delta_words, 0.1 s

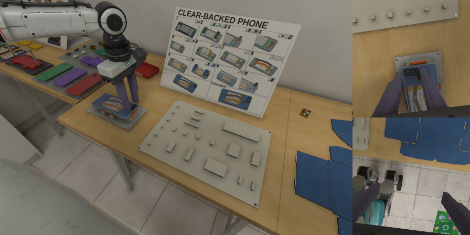R 367 87 -39, 0 100 0, 88 0 -47, 128. L -154 384 442, 0 100 0, -47 0 -88, 35. Base. Head 28 46. Camera 1286, 0 72 70, 100 0 0

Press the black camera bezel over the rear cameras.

R right 0 L right 5 up 2 near 4 tipaway 0 B500500500
